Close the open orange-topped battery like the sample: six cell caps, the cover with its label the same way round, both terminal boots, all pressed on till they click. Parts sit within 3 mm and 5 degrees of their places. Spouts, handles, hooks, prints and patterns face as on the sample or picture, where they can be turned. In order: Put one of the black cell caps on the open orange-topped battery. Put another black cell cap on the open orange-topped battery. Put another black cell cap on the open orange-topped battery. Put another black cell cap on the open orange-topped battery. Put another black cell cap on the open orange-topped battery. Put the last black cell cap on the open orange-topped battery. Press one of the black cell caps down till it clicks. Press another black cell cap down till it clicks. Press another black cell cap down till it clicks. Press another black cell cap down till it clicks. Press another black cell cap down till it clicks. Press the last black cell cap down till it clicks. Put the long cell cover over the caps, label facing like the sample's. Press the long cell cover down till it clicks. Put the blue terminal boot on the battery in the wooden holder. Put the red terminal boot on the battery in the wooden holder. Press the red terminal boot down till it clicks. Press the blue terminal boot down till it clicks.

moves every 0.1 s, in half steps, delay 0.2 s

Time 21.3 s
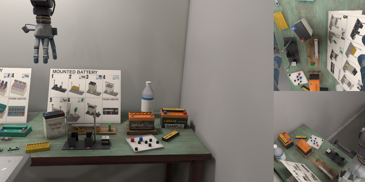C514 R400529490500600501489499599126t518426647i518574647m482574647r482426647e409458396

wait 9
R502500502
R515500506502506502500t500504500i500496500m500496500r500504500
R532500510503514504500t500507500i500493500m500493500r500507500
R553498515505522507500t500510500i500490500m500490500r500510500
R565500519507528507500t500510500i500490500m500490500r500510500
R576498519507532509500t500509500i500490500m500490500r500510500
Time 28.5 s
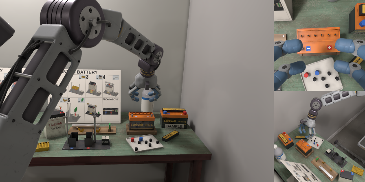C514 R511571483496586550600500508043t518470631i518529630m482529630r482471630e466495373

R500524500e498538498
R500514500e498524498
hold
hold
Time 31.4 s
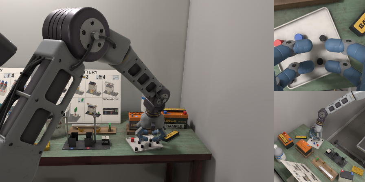C514 R519606458499590543600500501016t518484630i518516630m482516630r482484631e469501365

R500524500
R500514500
hold
hold
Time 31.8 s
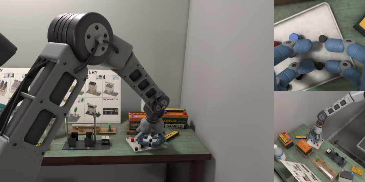C514 R519611458499590544600500501016t518484630i518516630m482516630r482484630e471503368

Rt500504500i500497500m500497500r500503500
Rt500506500i500495500m500496500r500505500
Rm500496500
R500498500500502500500t500504500i500495500m500496500r500504500
R499480506500508500500t500503500i500495500m500501500r500499500
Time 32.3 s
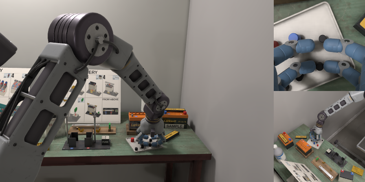C514 R519611458499590543600500501008t518488630i518513630m482513630r482487630e471504368

R501458518500514500500t500503500i500495500m500501500r500499500
R503442536500524498500t500503500i500495500
R505440550502534498500t500504500i500496500
R503436562502538500500t500501500i500499500
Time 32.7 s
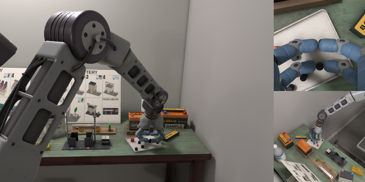C514 R519606460502590543600500494000t518492630i518507631m482514630r482487631e469503367

R504434566502540500500t500501499i500496498m500496499r500504499
R502436570502540500500t500501499i500498499m500499500r500501500
R502440570502540498500t500503499m500499500r500501500
R504454568502540498500t500502499i500497498m500498499r500503499
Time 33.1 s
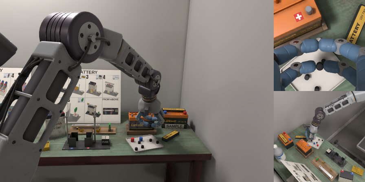C514 R520593473514590542595500468000t518493631i518506631m482513630r482487630e466503370

R503468564502540500500m500497498r500503498
R504484568502538500500i500496497
R502494570502536498500i500496498
R500506557502530498500m500497499r500503499
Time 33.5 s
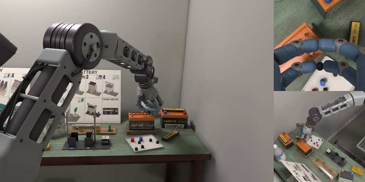C514 R521584486525589537582500443000t518493631i518506631m482513630r482488630e464508379

R501512536502524500500
R502510516502514500500
hold
hold
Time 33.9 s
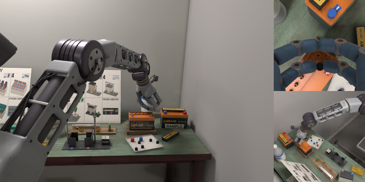C514 R522585497533589532569500428000t518493631i518506631m482513630r482488630e464518390

hold
Ri500497498
R502502502
R507506507
R510512511t500501499
R510518511
